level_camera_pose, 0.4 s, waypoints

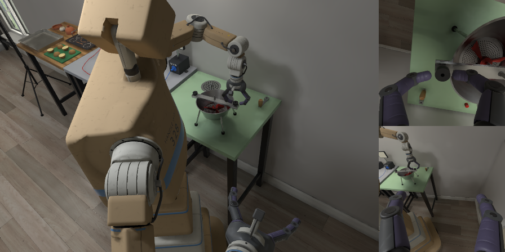R 107 581 308, 42 41 81, 86 12 -50, 126, tips 0 -74 146, 0 74 147. L 136 894 1032, 0 100 0, -92 0 38, 34, tips 0 25 130, 0 -25 131. Base. Camera 1046, -7 70 71, 99 10 0
R527645327542541581586512450126t500500500i500500500 L534724508500600500408500538034t500500500i500500500 B500500500

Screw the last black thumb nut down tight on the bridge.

L534724508500600500407500536025t500495500i500505500
